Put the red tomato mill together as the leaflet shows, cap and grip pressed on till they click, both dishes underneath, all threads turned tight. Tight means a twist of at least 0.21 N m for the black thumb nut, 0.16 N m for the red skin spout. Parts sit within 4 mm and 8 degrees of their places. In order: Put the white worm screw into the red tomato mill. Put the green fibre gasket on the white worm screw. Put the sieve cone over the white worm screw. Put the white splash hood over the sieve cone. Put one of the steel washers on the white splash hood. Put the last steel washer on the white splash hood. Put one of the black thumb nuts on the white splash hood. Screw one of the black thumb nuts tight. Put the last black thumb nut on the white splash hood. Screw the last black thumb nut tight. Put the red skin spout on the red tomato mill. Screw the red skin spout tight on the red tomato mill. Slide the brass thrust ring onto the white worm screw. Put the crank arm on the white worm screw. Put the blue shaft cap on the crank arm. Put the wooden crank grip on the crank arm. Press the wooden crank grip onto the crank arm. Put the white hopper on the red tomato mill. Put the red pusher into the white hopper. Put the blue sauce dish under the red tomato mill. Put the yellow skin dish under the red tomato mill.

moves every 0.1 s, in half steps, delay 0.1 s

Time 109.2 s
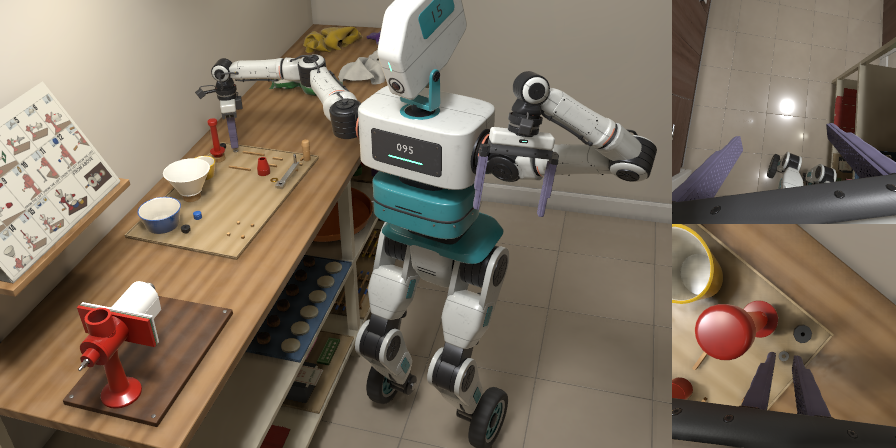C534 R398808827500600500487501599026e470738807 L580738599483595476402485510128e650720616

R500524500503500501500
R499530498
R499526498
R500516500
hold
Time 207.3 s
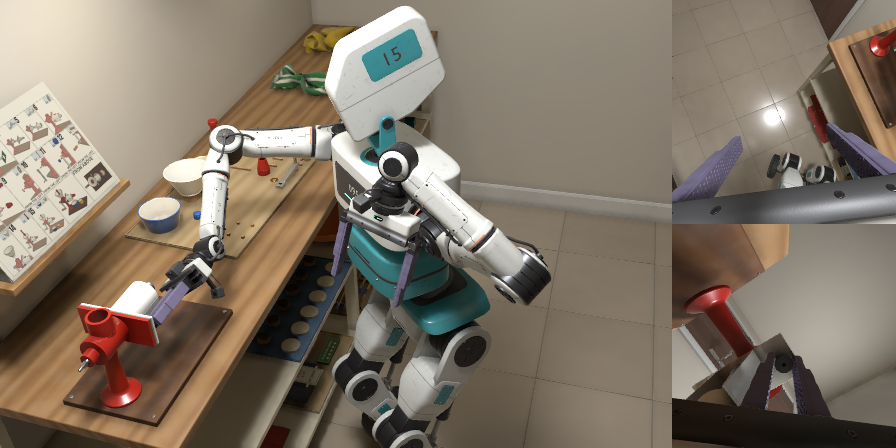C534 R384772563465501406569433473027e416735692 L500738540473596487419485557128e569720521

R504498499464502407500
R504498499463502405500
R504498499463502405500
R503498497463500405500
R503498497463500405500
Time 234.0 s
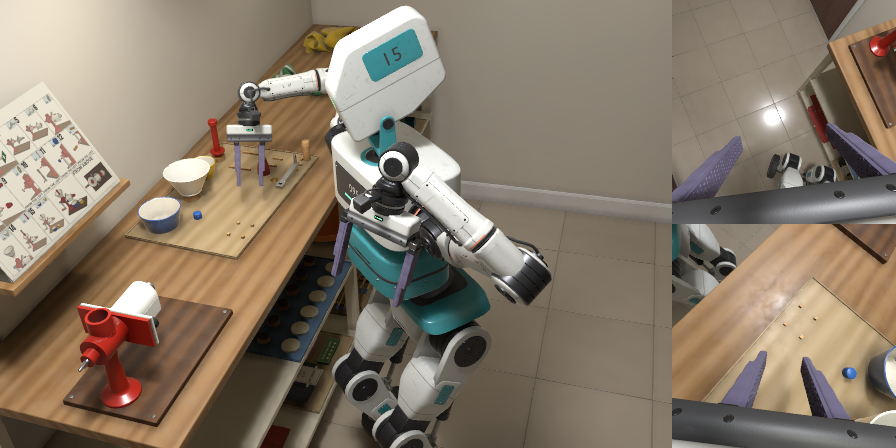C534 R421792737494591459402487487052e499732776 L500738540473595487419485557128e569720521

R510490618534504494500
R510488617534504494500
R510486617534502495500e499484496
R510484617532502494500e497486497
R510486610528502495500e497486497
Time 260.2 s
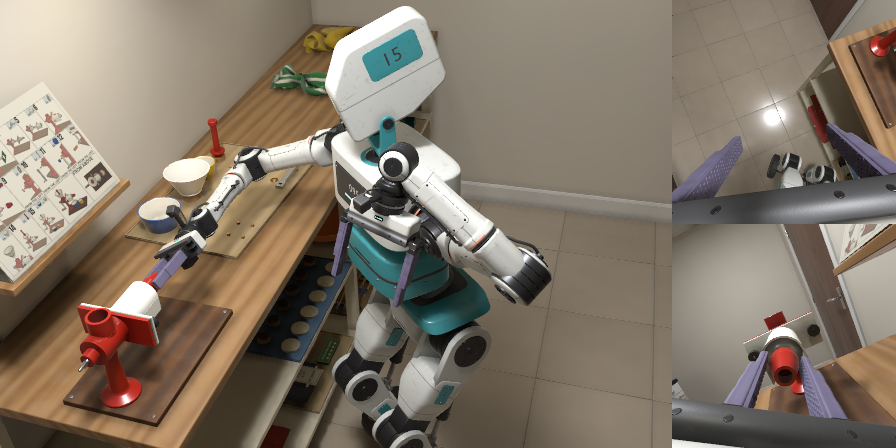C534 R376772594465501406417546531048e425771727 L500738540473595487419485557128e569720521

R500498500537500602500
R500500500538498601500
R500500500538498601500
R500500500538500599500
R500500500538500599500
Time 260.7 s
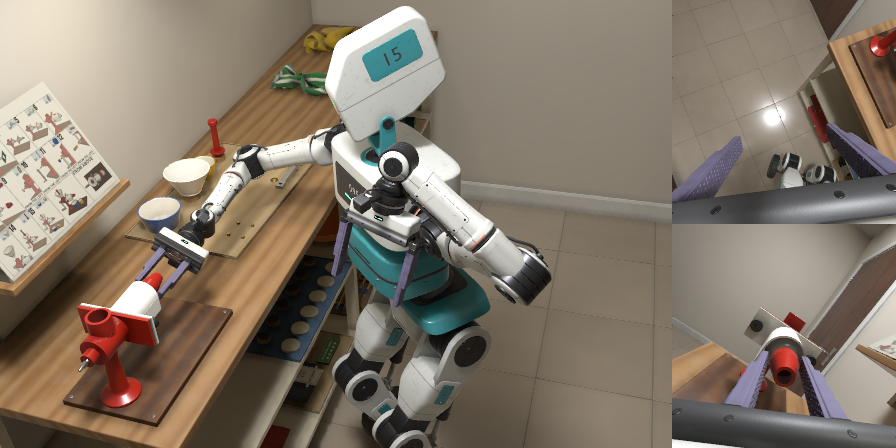C534 R376772594465500406420447529048e425769728 L500738540473595487419485557128e569720521

R500498500538498601500
R500500500538498601500e498494501
R500500500537500602500
R500502500536500600500
R500500500538500599500
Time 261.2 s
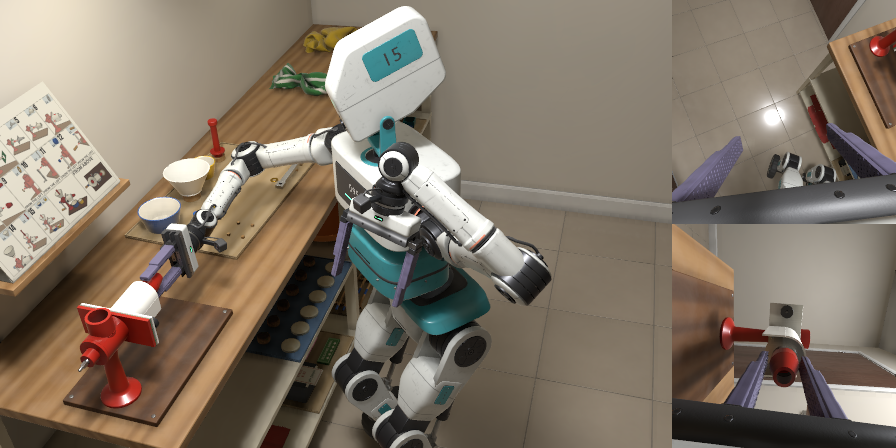C534 R376772594465500406502400499048e424767728 L500738540473595487419485557128e569720521

R500500500538500601500e485440500
R500498500536498593500e484430497
R500500500523500558500
R500502500508500518500
R500500500
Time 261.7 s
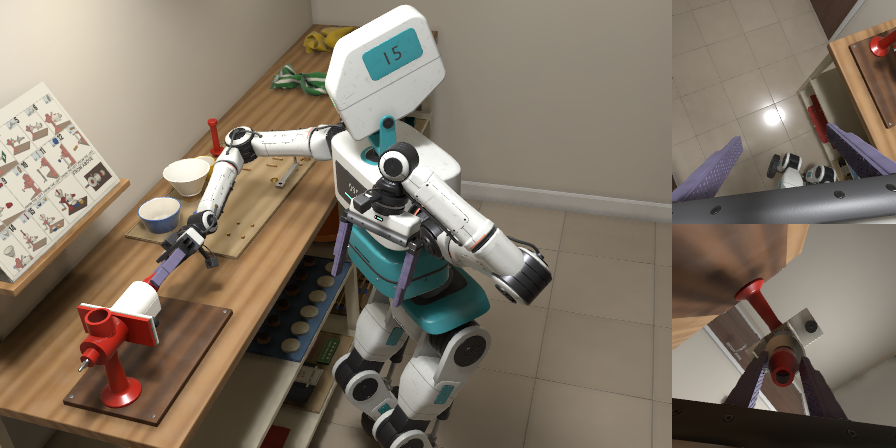C534 R376772594466500406569432475048e421755727 L500738540473595487419485557128e569720521

R499500503499500498460
R500500500499500498460
R500500500500500500460
R499498498500500500460
hold
hold
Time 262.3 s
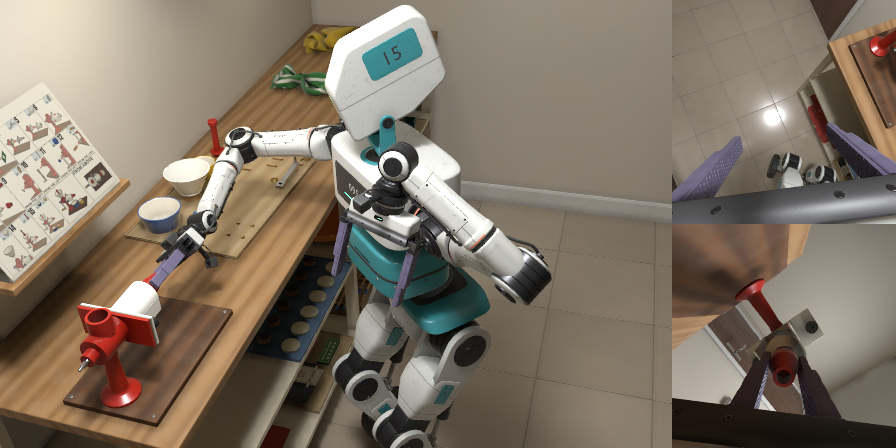C534 R376773594466501406569432475040e421755727 L500738540473596487419485557128e569720521

R499498498484500457500
R499498498468500414500
R499498498462502399500
R499498498462502399500
R499500498462502399500
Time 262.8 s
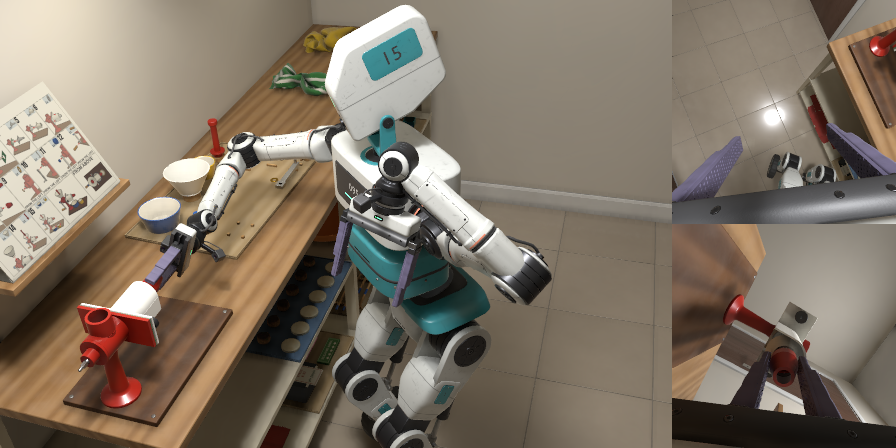C534 R376772594466501406525404490040e422760728 L500738540473596487419485557128e569720521

R499500498461502397500
R499500498462502399500
R499500498462502399500
R500500500462502399500
R500502500462502399500
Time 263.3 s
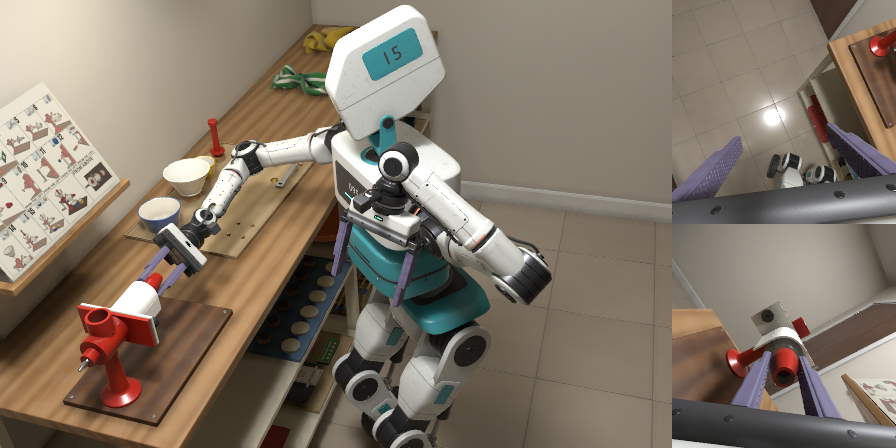C534 R376772594465501406434428523040e424766728 L500738540473595487419485557128e569720521

R499502498462502399500
R499502498462502399500
R502502499462504401500
R502502499462504401500
R502502499462504399500
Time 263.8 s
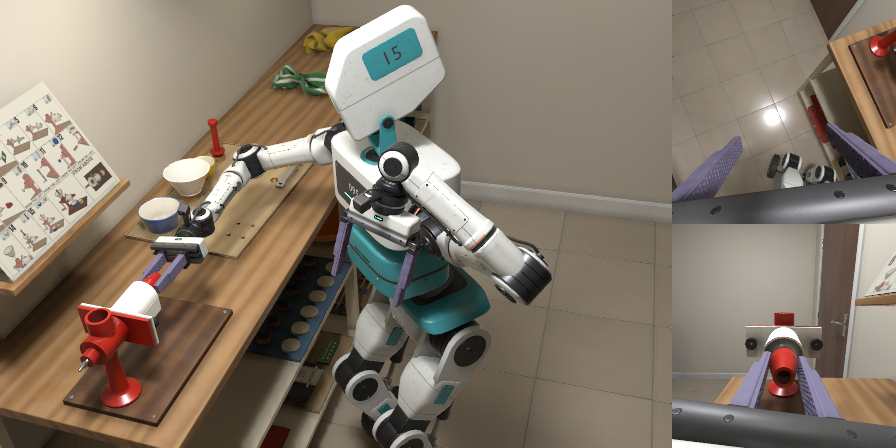C534 R376772594466501406409523533040e425769728 L500738540473596487419485557128e569720521

R502502499463504398500
R502502499463502398500
R504502499463502398500
R504502499463502398500
R504502499463502398500
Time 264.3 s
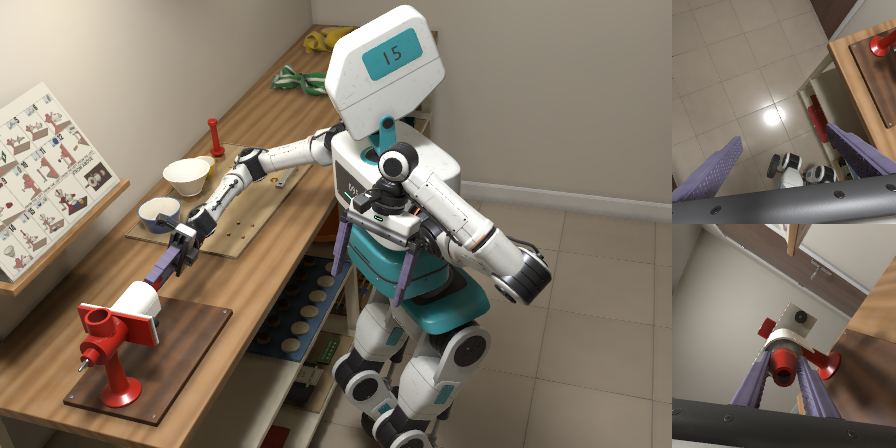C534 R375772594466500406473596510040e426772727 L500738540473596487419485557128e569720521

R504500499463500398500
R504500499464500400500
R504500499464500400500
R504500499463500398500
R504500499462500399500
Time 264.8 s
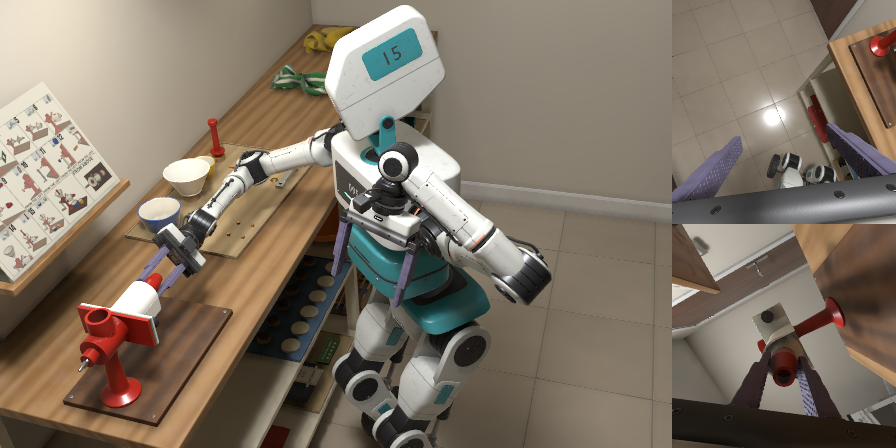C534 R375772594466501406563574478040e427774727 L500738540473596487419485557128e569720521

R504498499462500399500
R504498499462500399500
R504498499464502407500e517546488
R502500499479500440500e515540489
R504502499491498478500e503508497
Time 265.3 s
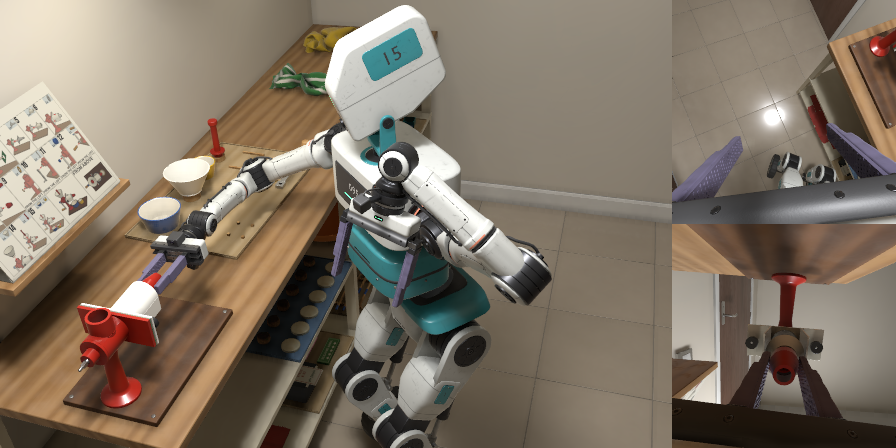C534 R376772593465501406592484466042e429781725 L500738540473596487419485557128e569720521

hold
R502498499499500498500
hold
hold
R502498499500500500510
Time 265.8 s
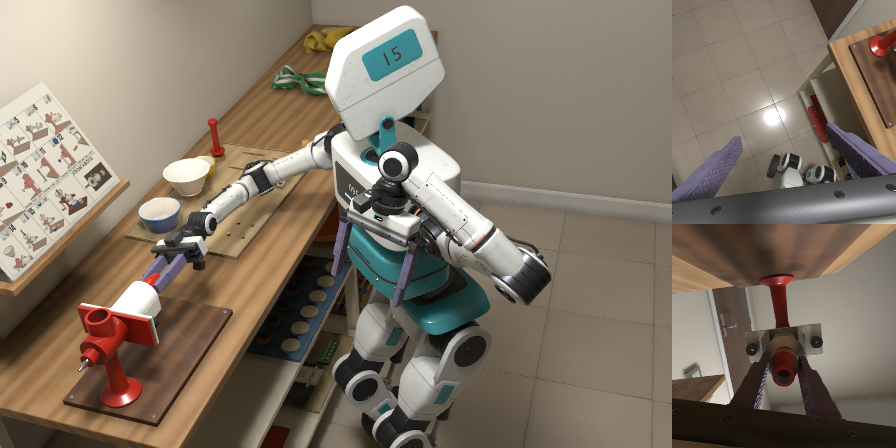C534 R376772593466501406591474467041e430781725 L500738540473596487419485557128e569720521

R502498499500500500507
hold
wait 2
R500502500
hold
hold
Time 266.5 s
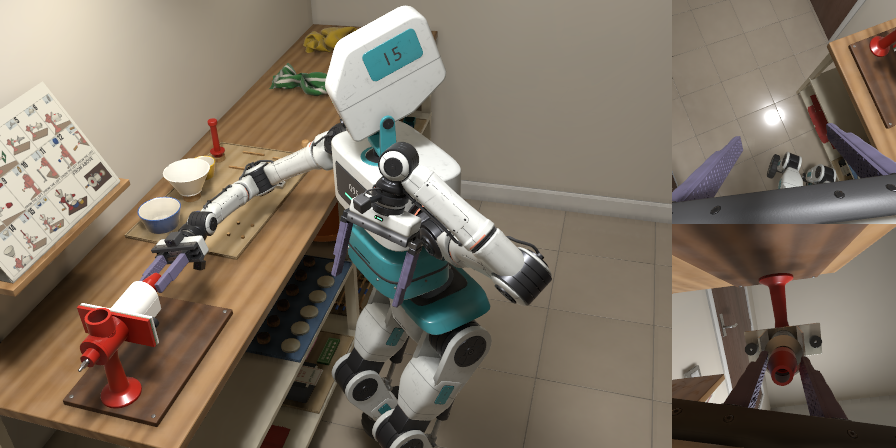C534 R376772593466501406591473467048e430782725 L500738540473595487419485557128e569720521

hold
R507500521
R516500545
R522500564
R527500573
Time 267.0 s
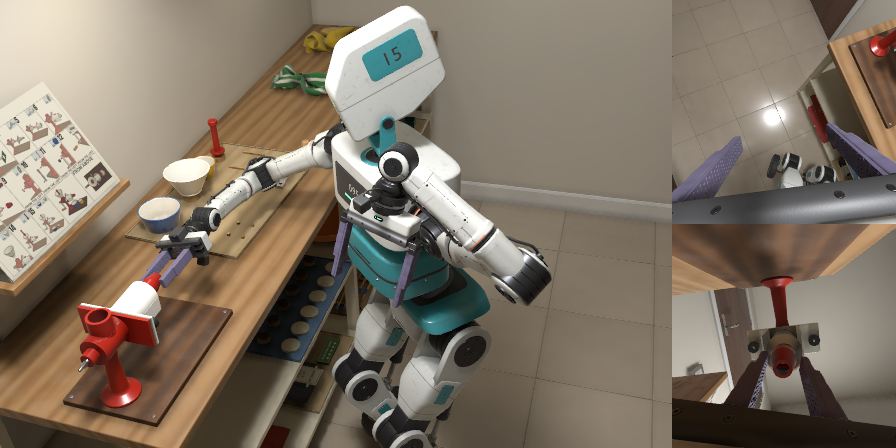C534 R378772600466501406590473467048e431781730 L500738540473596487419485557128e569720521

R532496582506502498500
R537492589514504498500
R539488590524506497500
R539486588532506494500
R537486591536506493500
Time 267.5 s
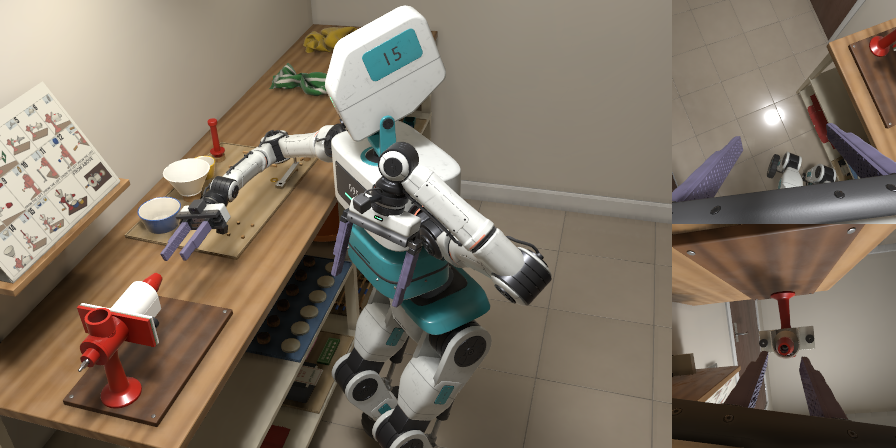C534 R387770624462514408588476460048e442771752 L500738540473596487419485557128e569720521

R539486595537506492500
R539486597537504492500
R539484597536504493500
R541482596537502492500
R543478595537502490500e583418522
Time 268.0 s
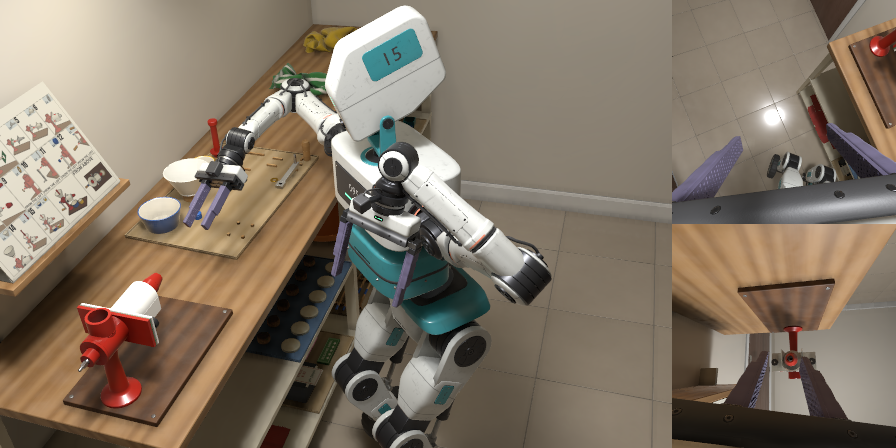C534 R398766650460546421585486448048e458739769 L500738540473596487419485557128e569720521

R546474590537502490500e576442516
R546472586537502490500
R549468581536500488500
R548464577536500488500
R548460573536502488500
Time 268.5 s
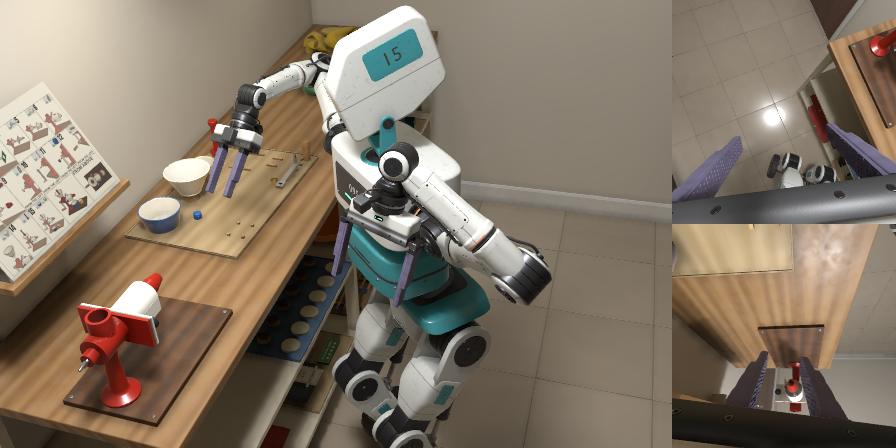C534 R410759673464573442583497444048e477723772 L500738540473596487419485557128e569720521

R549458568536502488500e524458490
R548456565536502488500
R550454560536504488500
R549452554534504489500
R547452548533502492500
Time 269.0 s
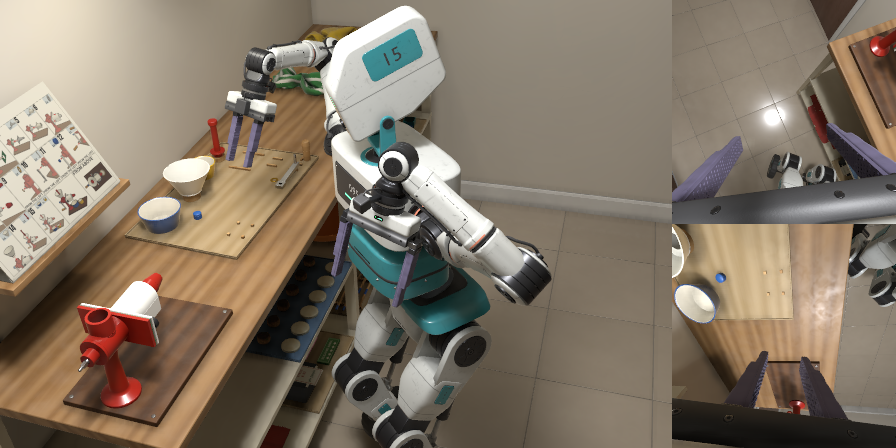C534 R424747691470591472581509442048e485711769 L500738540473596487419485557128e569720521

R539458538525502492500
R529468526515502495500
R515482514
hold
hold
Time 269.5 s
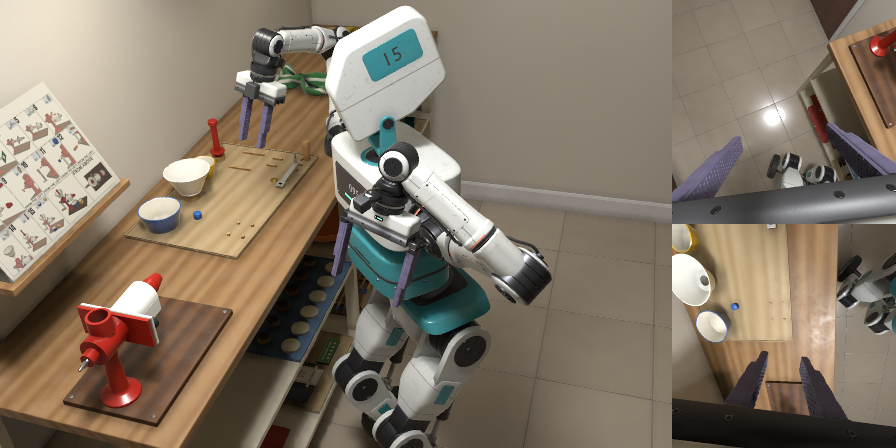C534 R431739699473596487581515443048e491701764 L500738540473595487419485557128e569720521

hold
L485510500500500500460
L468524500500500500460
L451540499503498501460e475510489
L440550496504496501500
L434558491506496500460
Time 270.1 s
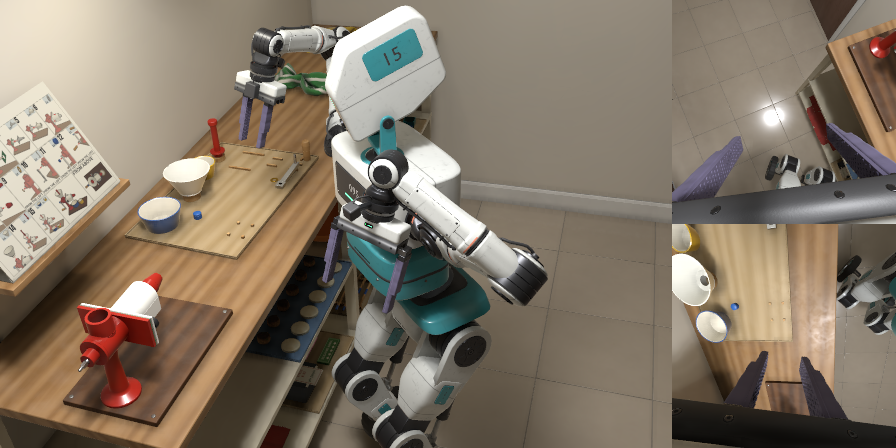C534 R431739699474596487581515443048e491701764 L493742540473596488419485556118e566721520

L432558490506496500460
L434558490506494498460
L440554490505494496469
L453542490503496497500
L468528493501498497500
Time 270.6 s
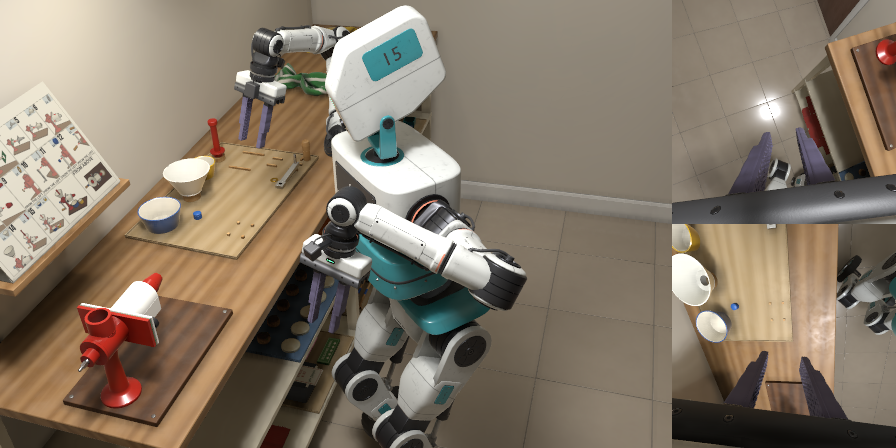C534 R431739699474596487581515443048e491701764 L476758538477597492416484551034e557720518

L484512497
hold
hold
hold
hold
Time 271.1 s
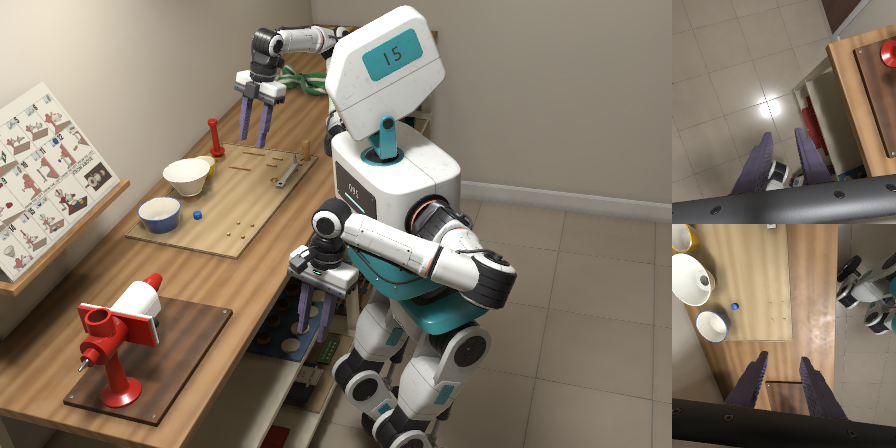C534 R431739699474596487581515443048e491701764 L472762537478597492415485551034e554719518

B500500499
B500500495
B500500489
B500500482
B500500476
B500500471
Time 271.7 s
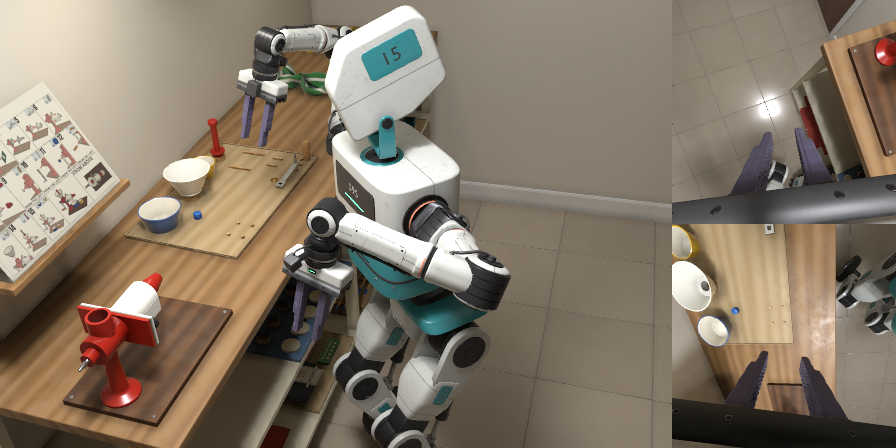C534 R433739702473596488579515440048e494701765 L468762538478597493417485553034e550719517

R501500502 L498500501 B500500465
B500500460
B500500455
B500500450
B500500445
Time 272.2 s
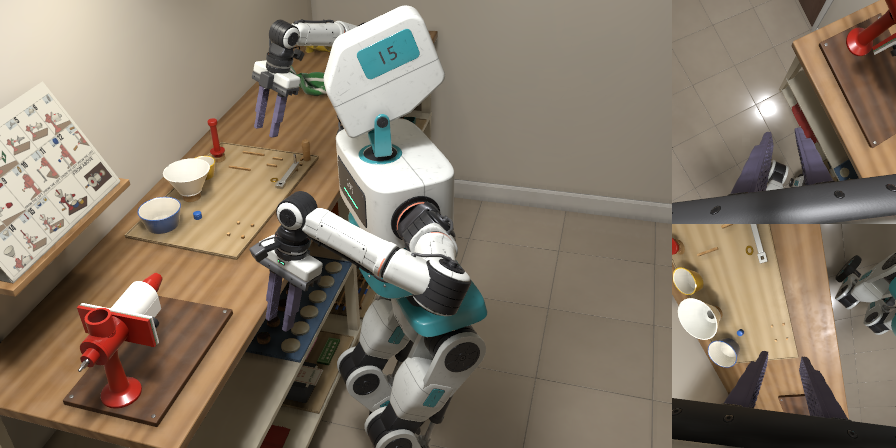C534 R441739715472596492570514430048e511702769 L453762548477597496425485564034e531719516

B500500440
B500500436
B500500432
B500500429
L499500503 B500500426
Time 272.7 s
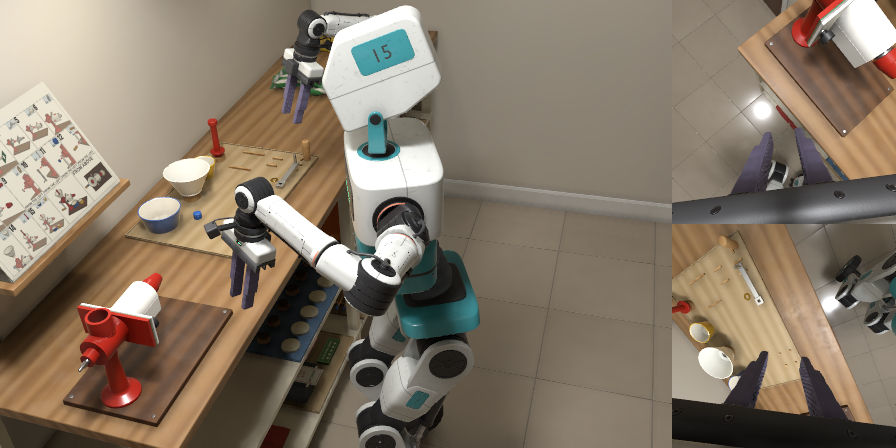C534 R459739734470596498552514416048e539702771 L431762569477597502442485580034e499719519

B500500424
R503500501 B500500421
B500500419
B500500418
B500500417
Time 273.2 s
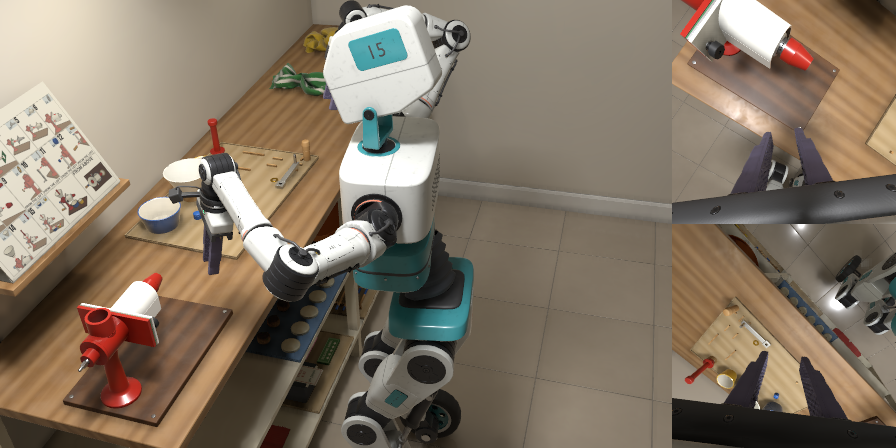C534 R487739751471595507524514404048e574702763 L411762602478597508468485594034e462719534

B500500416
B500500415
B500500416
B500500417
B500500418
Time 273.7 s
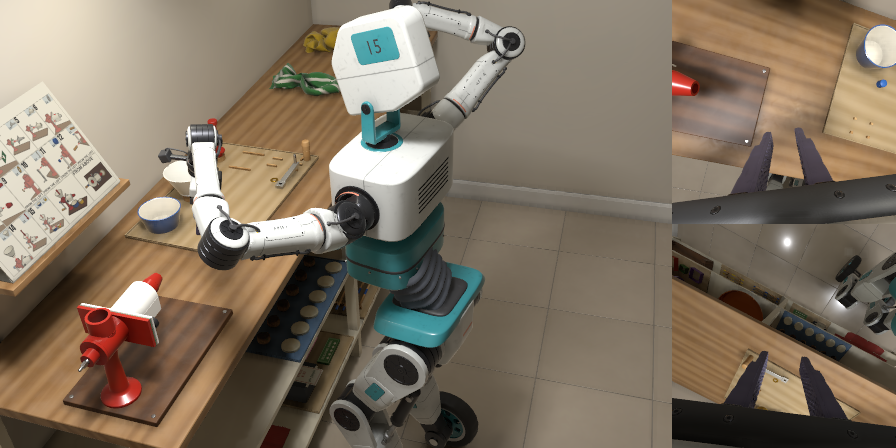C534 R521739760475595516493514401048e608702743 L402762643482597515499485599034e428719562

B500500419
B500500421
B500500423
B500500426
B500500430
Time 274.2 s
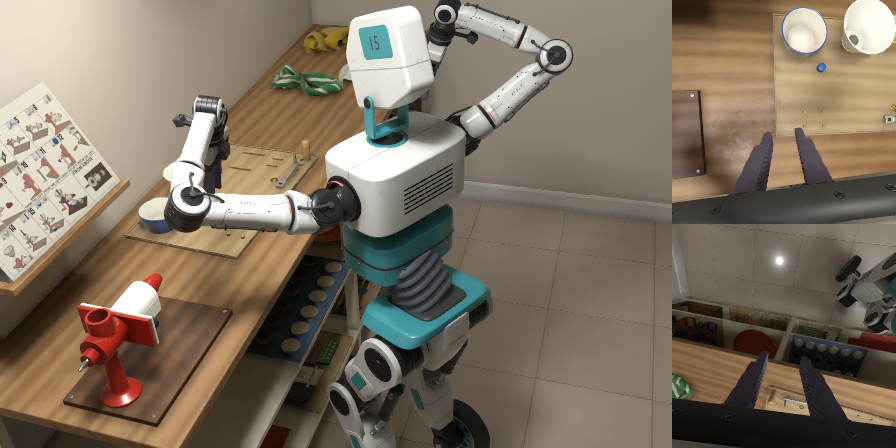C534 R555739758481595523463514408048e632702715 L406762682487597519530485594034e406719597

L499500498 B500500433
R498500501 B500500437
B500500441
B500500446
B500500450
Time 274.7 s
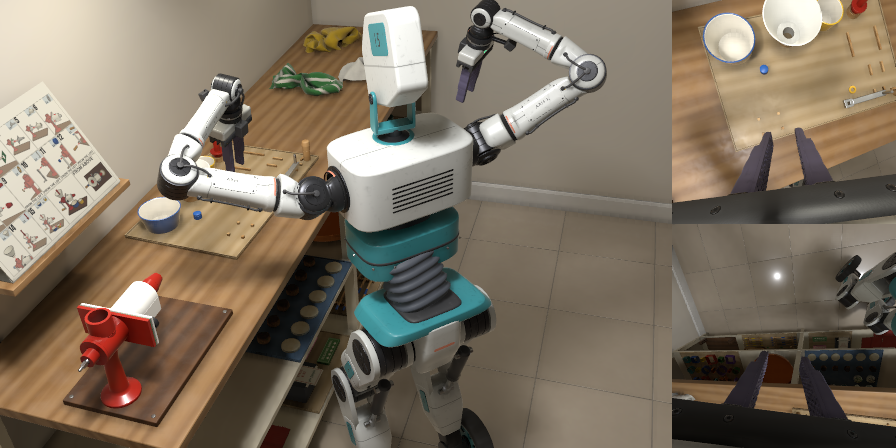C534 R581739748487596527441514420048e645702688 L418762712493597522552485584034e397719630

B500500455
B500500460
B500500466
B500500472
L499500498 B500500478
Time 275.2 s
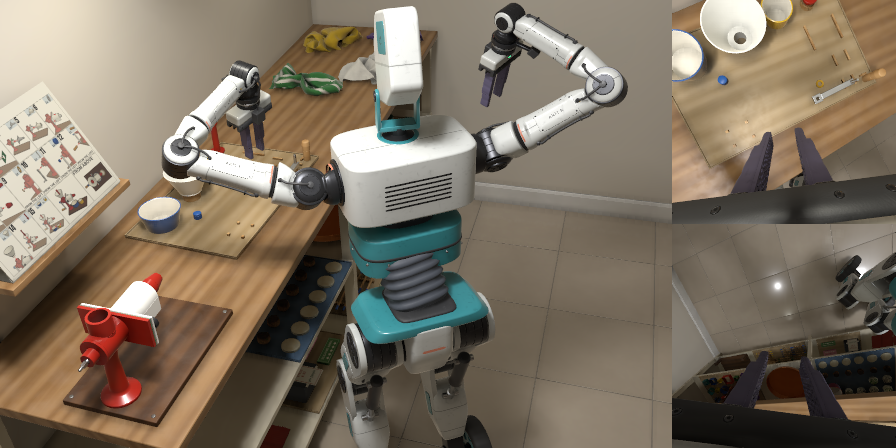C534 R596739739492596529429514431048e649702668 L429762729496597523565485574034e395719652

R498500501 B500500483
L497500499 B500500489
hold
hold
hold
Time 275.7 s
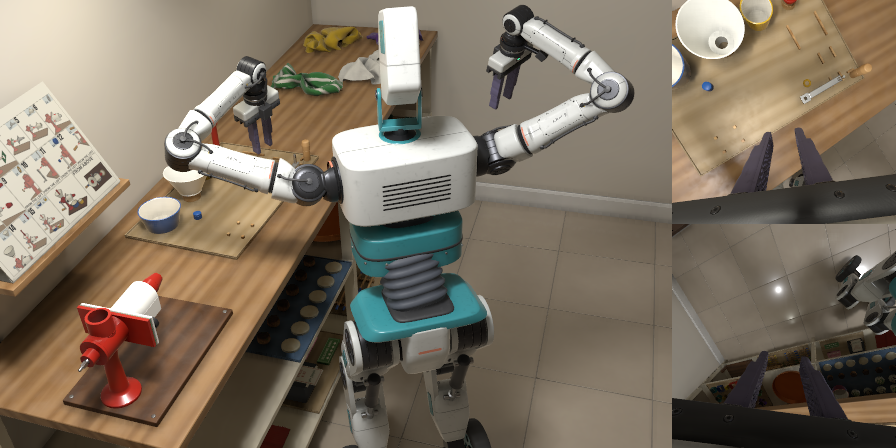C534 R601739735494596529425514435048e650701662 L434762735498597523569485570034e396719659

hold
L500512515497498499500
L500528534495498497500
L502544552491498499500
L502556566489496499500
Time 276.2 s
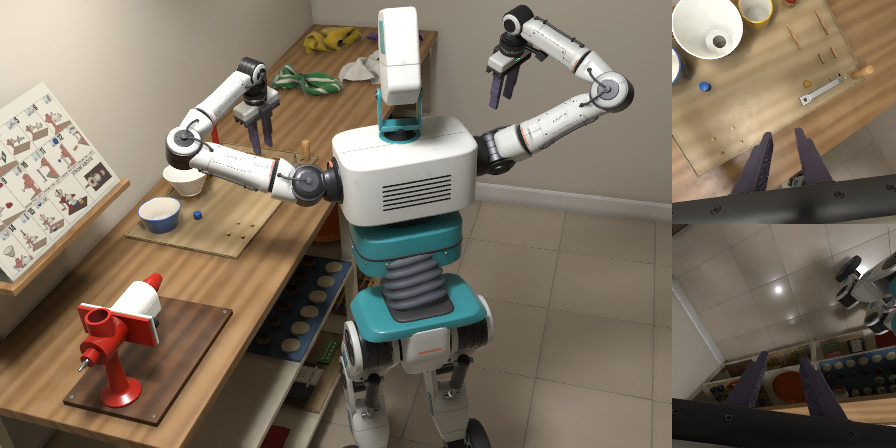C534 R601739735494596529425515435048e650701662 L433765738498598521569486571034e396719662

L503562575489494499500
L501564577487494498500
L502564579487494498500e539496584
L502564579489494499500
L501564577489494499500
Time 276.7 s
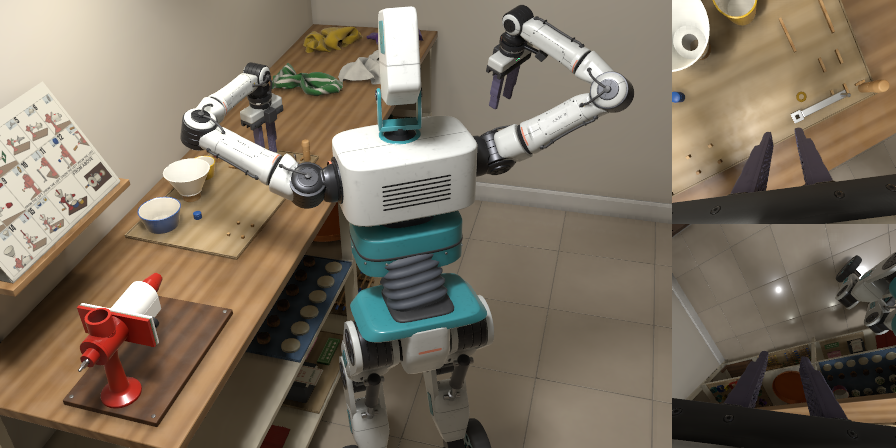C534 R601739735494596529425515435048e650701662 L434782758499600508565494576034e404717683

L500568573489494499500
L501574556494496500500
L501578537498498501500
L499566517
L498550507
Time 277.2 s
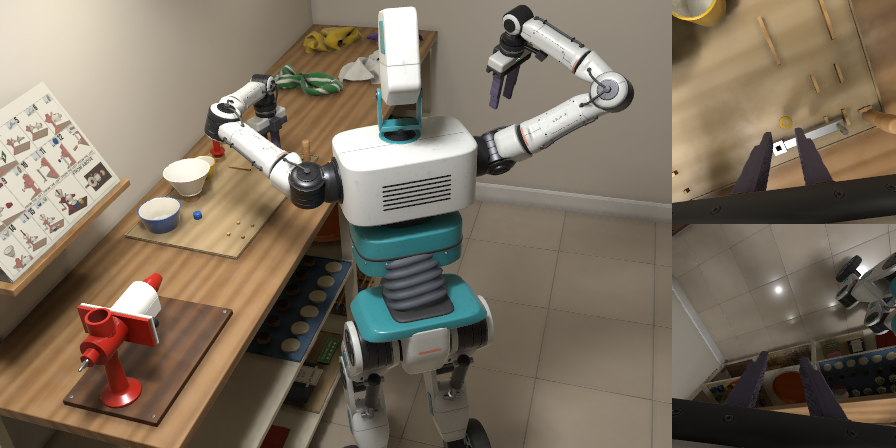C534 R601739735494596529425515435048e650701662 L434801774500600499562501579034e415725703

L499526503
L500508500
hold
hold
L498510501500498500500
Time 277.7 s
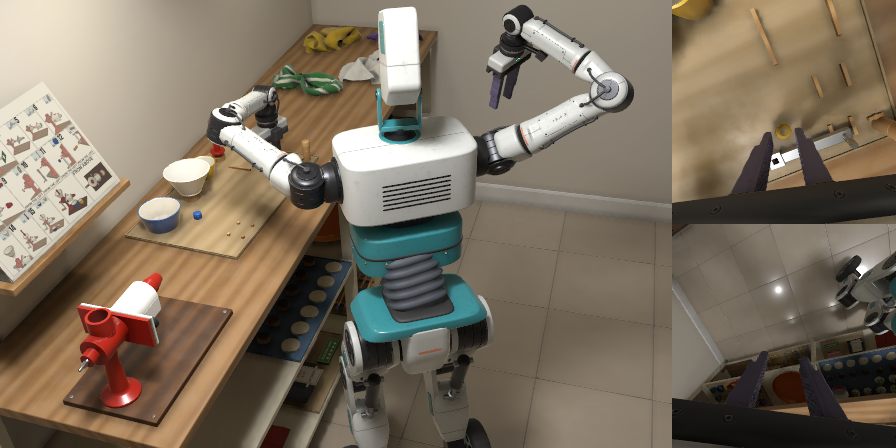C534 R601739735494596529425515435048e650701662 L434808775500600500562500579034e415728704

L498522501
L498528501
L498524501
L500516500
hold
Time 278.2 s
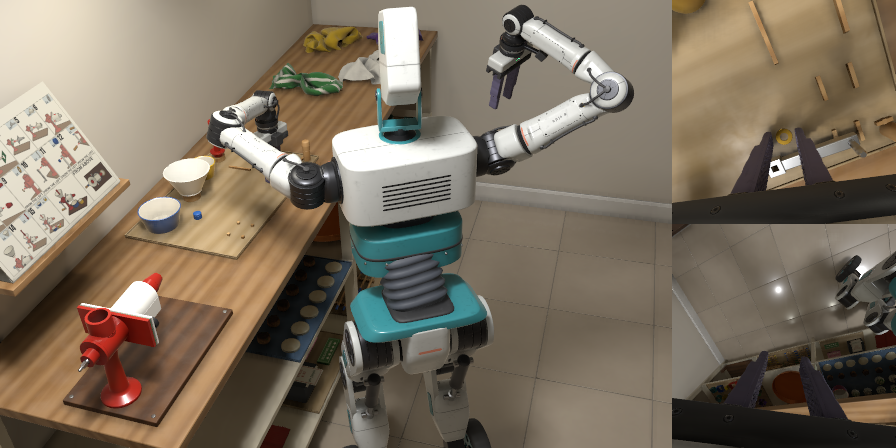C534 R601739735494596529425514435048e650701662 L434813775500600500561501579034e415731704

hold
L500504500499500498492
hold
hold
hold
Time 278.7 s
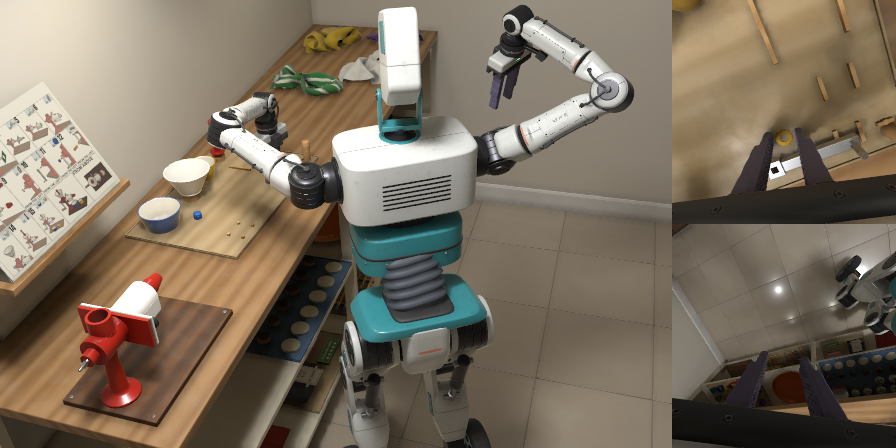C534 R601739735494596529425515435048e650701662 L434813775500600500561500579034e414731704

L500504500500500500500
L500504500500500500492
hold
L500504500500500500492
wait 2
L500486500e501486497
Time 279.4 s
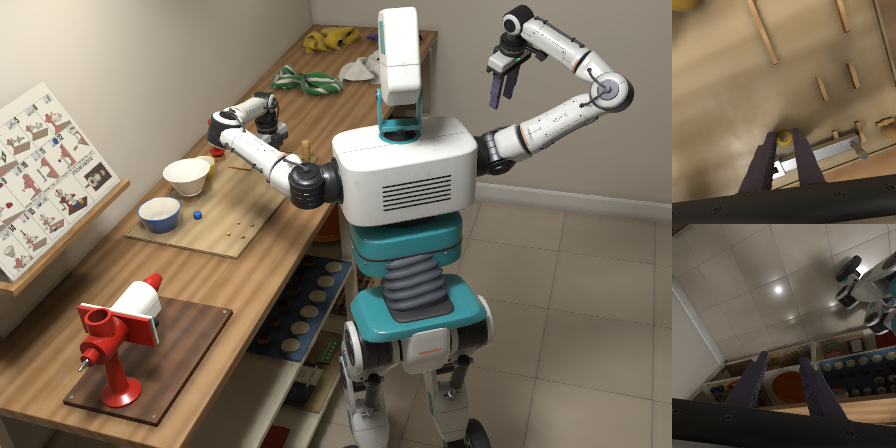C534 R601739735494596529425515435048e650701662 L434813775500600500561500579024e414731704

L501466497
L507444487503498497500
L511436475506496494500
L514438464513496488500
L519448454519494481500
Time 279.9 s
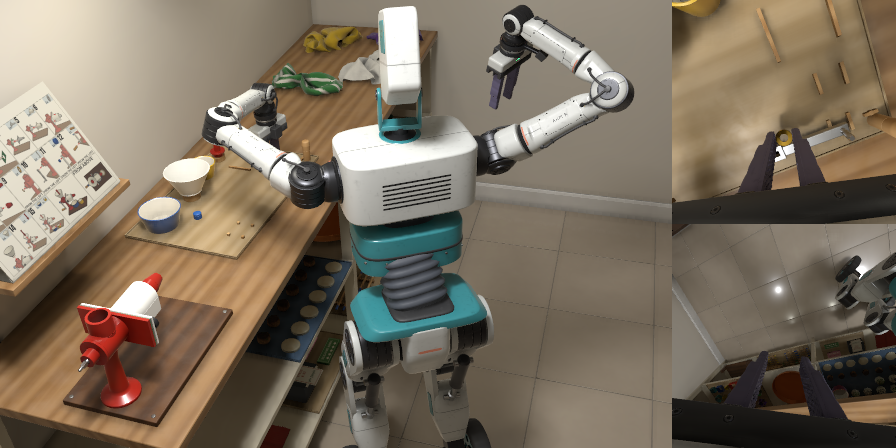C534 R601739735494596529425514435048e650701662 L435803773502600503560496580024e412725699

L517456448521492479500
L513462450517492480500
L508472458512494484500
L505482469509496489500
L503490484
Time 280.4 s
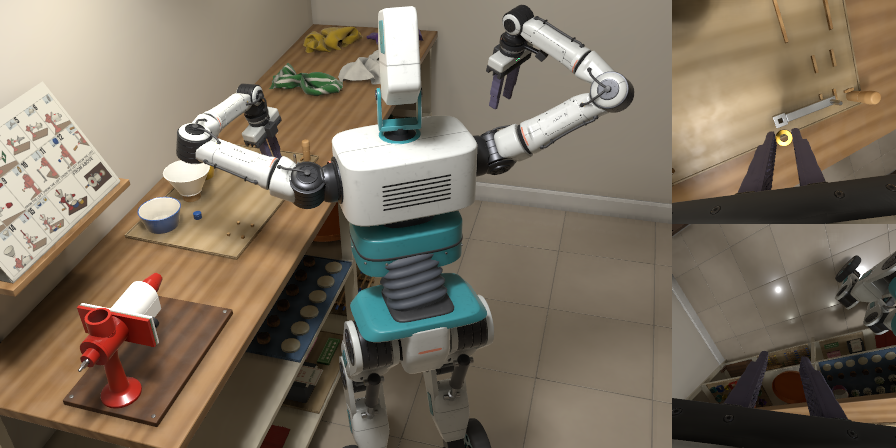C534 R601739735493596529425514435048e650701662 L439791760517596521552473581024e398726677

hold
hold
hold
hold
hold
B498500498
